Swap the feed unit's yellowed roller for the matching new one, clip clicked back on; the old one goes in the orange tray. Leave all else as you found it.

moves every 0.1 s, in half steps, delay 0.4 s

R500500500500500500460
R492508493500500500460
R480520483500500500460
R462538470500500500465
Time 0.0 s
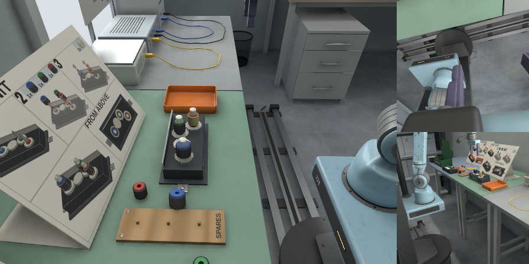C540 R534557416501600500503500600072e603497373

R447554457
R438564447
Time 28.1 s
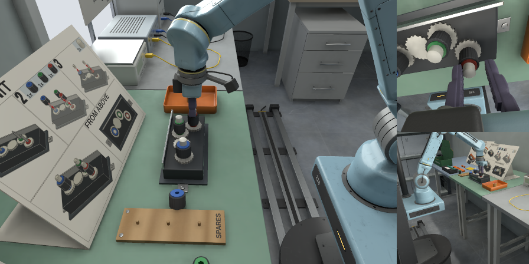C540 R500602387500600500503500600028e569509373

R511428497
R521420496500500500512
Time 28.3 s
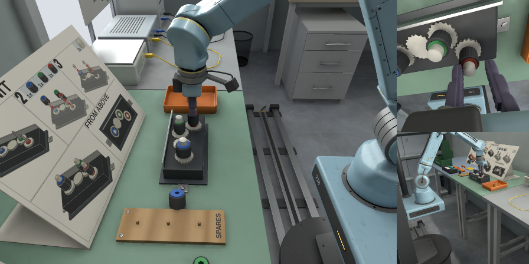C540 R500601387500600500503500600028e569509373

R532424493
R539436493
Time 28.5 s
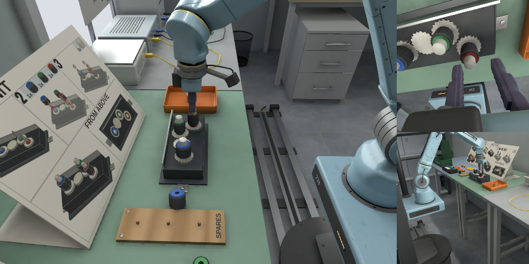C540 R500596387500600500503500600041e571508373

R537456492
R529472494
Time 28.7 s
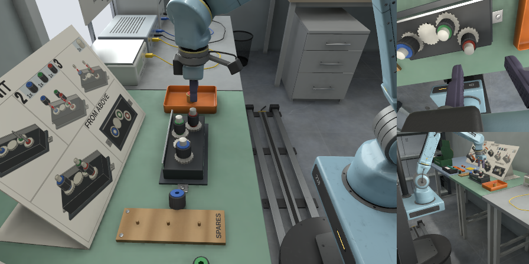C540 R501588386499600500503500600054e575506372

R515486498
R504496500
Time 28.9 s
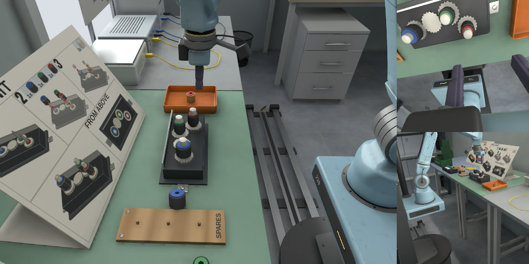C540 R505579386499600500503500600060e580503371

hold
hold
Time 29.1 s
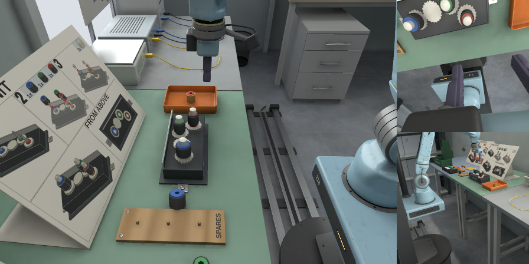C540 R509575385499600500503500600060e586501370

hold
hold
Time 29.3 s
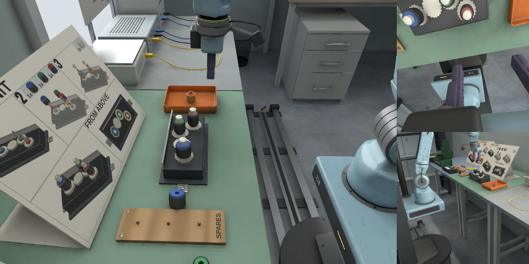C540 R510574385499600500503500600060e588500370

hold
hold
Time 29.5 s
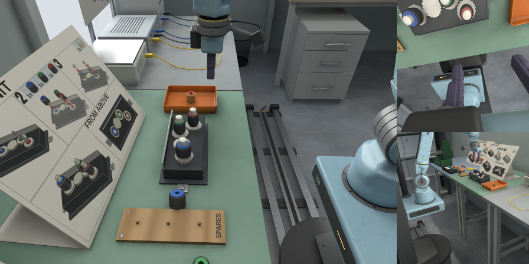C540 R510574385499600500503500600060e588500370

hold
hold
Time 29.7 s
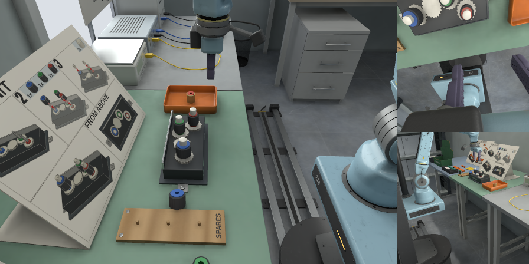C540 R510574385499600500503500600060e588500370

hold
hold
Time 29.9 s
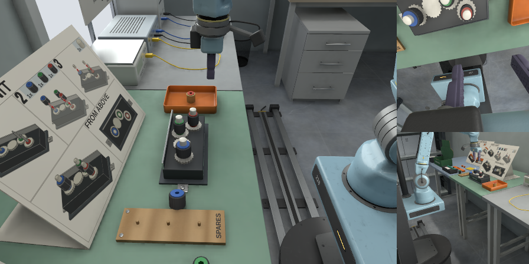C540 R510574385499600500503500600060e588500370

done
